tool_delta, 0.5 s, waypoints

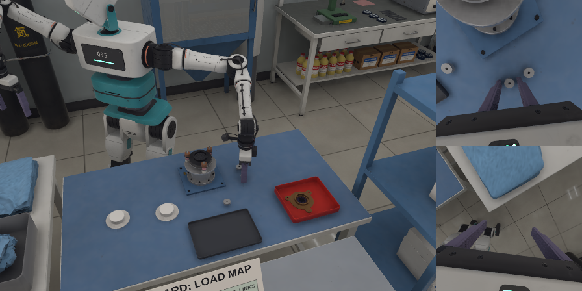R -878 842 1268, 0 100 0, -94 0 35, 128. L 109 1054 1080, 0 100 1, 8 -1 100, 44. Base. Camera 1068, 0 63 77, 100 0 0

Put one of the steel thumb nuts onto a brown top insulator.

R500500500 L500500501500500500460 B500500500
